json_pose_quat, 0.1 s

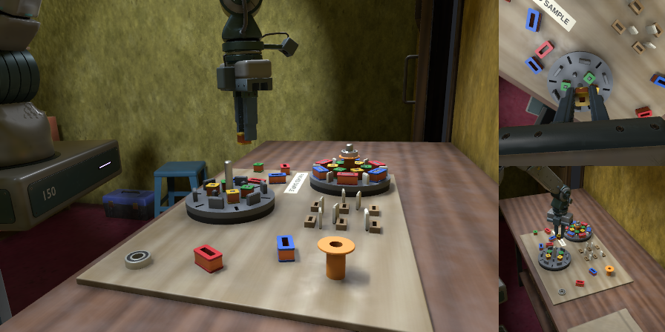R 511 7 945, -1 0 -100, 53 -85 0, 20. Camera 578 -614 1042, -10 96 -25, 99 9 -5
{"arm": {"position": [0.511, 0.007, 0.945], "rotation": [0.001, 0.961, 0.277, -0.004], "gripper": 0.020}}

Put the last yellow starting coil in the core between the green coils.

{"arm": {"position": [0.504, 0.021, 0.925], "rotation": [-0.005, 0.938, 0.346, -0.002], "gripper": 0.000}}
